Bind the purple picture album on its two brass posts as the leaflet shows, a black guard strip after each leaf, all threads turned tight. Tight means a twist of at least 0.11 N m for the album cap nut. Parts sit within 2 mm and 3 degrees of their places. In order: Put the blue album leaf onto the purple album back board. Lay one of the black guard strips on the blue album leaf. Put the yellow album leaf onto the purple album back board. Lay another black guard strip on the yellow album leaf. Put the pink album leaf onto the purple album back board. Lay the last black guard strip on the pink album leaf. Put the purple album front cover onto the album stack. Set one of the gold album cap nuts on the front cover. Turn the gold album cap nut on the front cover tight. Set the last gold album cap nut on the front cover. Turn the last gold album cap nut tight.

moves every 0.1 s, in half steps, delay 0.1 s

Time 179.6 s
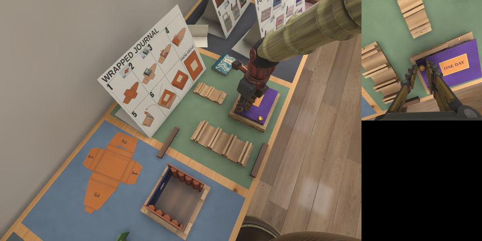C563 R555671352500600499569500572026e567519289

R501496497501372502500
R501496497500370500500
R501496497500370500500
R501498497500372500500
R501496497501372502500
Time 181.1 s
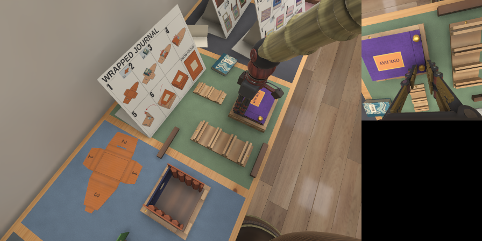C563 R555671351500600500448500415026e567519288

R501496497500372500500
R499496498501372502500
R499496498501372502500
R501496497500372500500
R501496497500370500500
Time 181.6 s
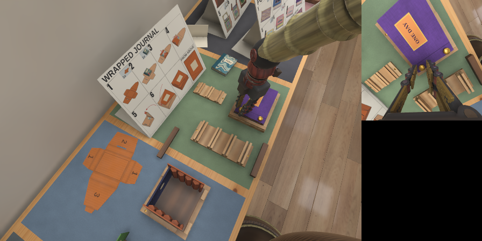C563 R555671352500600500554500416026e567519288

R501496497500370500500
R501496497501378502486
R501496497501418502500
R501496497500460500500
hold
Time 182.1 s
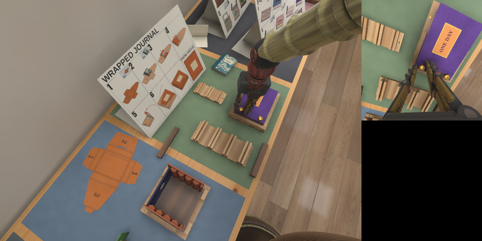C563 R555671352500600500600500493026e568519288

hold
hold
hold
hold
hold
R501496497500548500500
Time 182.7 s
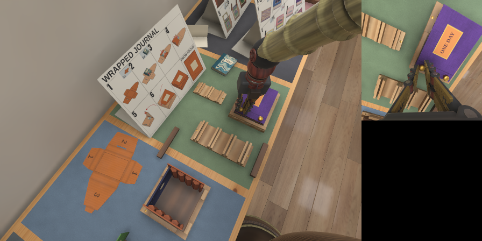C563 R555671352500600499600500496016e567519289

R501496497500598500500
R501496497502626499500
R500496496502628499500
R500496496500628500500
R499496498500630500500
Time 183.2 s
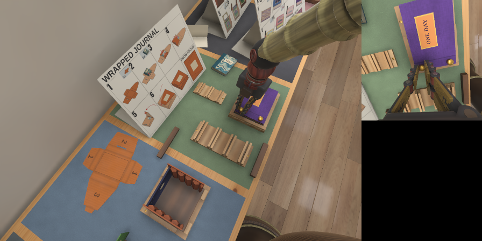C563 R555671352500600500569500428016e567518288

R499496498500630500500
R499496498500628500500
R501496497500628500500
R501496497500628500500
R501496497500630500500
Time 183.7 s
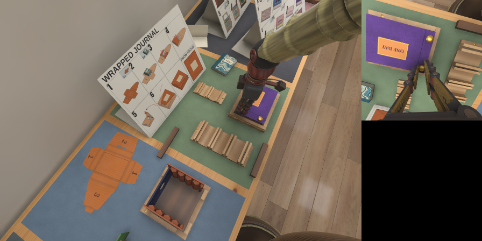C563 R555671351500600500465500406016e567519288

R501496497500630500500
R499496498500628500500
R499496498500628500500
R501496497500628500500
R501496497500630500500
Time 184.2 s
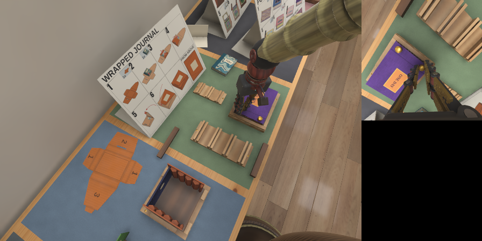C563 R555671351500600500400500490016e567519288

R501496497500630500500
R501496497500628500500
R502496499500628500500
R502496499500628500500
R501496497500630500500
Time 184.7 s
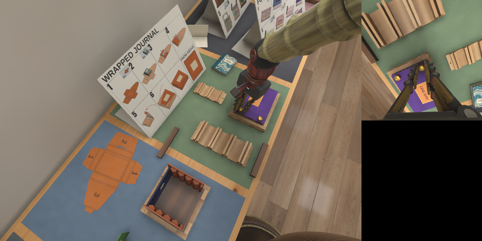C563 R555671351500600500448500585016e567519289

R501496497501630497500
R501496497499628498500
R501496497500628500500
R501496497500628500500
R501496497501622497510
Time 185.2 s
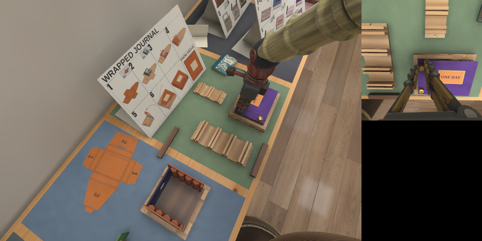C563 R555671352500600500554501584016e567519289

R501496497499584498500
R501496497500540500500
R501496497500512500500
hold
hold
